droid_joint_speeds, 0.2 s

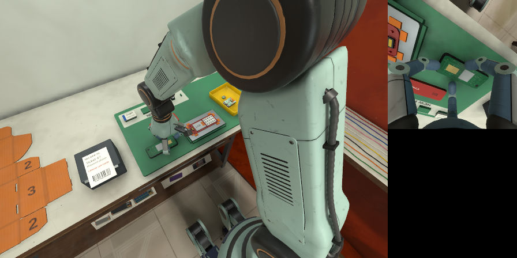R joints -9 13 117 -3 40 -79, 394 64 822, 0 0 -100, -1 100 0, 52, tips 0 -34 134, 30 17 135, -30 17 135. Torso joints 144. Base. Camera 46 171 1384, 50 -32 -81, -53 -84 0

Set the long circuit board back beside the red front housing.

[0.00, 0.06, 0.02, -0.01, -0.07, 0.01, 0.63, 0.000, 0.000, 0.000, 0.000, 0.000, 0.000, 0.000, 0.000, 0.000, 0.000, 0.000, 0.000, 0.00]
